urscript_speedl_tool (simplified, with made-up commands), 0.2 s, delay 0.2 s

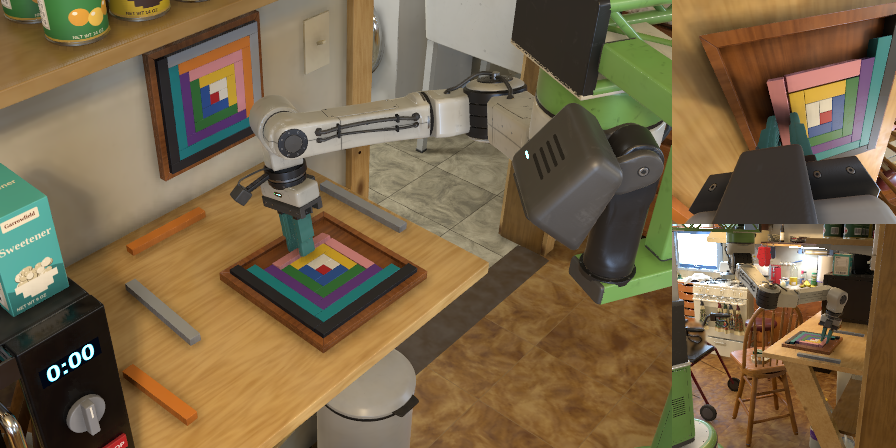R -60 893 1137, 15 98 -14, 70 -21 -68, 19. Base. Camera 1921, 0 60 80, 100 0 0

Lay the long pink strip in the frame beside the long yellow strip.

speedl(in_tool([0.000, 0.000, 0.000, 0.00, 0.00, 0.00]), a=5)
rq_move(175)
set_base([0.000, 0.000, 0.00])
